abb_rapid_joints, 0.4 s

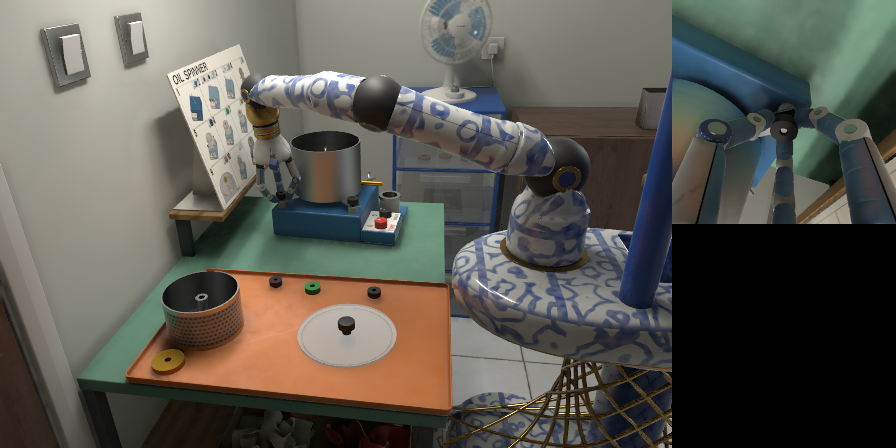R joints -10 66 -62 54 47 85 -25, 631 -174 108, -9 -10 -99, 98 -19 -7, 23, tips 0 -19 147, 18 10 147, -16 10 147. Torso joints 451. Base. Camera 279 945 594, 17 -88 -44, -98 -18 -4
MoveAbsJ [-9.6,66.3,-62.4,54.0,46.8,84.6,-25.2], vmax, fine, tool0;
g_MoveTo 22.9;
Set_thumb [0.0,-18.9,147.4];
Set_index [17.9,9.9,147.3];
Set_middle [-16.1,10.1,147.2];
Set_torso [450.9];
Set_base [0.0,0.0,0.0];

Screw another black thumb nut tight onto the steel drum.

MoveAbsJ [-5.1,69.2,-63.1,46.1,50.4,91.6,9.1], vmax, fine, tool0;
g_MoveTo 7.6;
Set_thumb [0.0,-17.8,147.0];
Set_index [16.5,8.9,146.7];
Set_middle [-14.9,9.2,146.8];
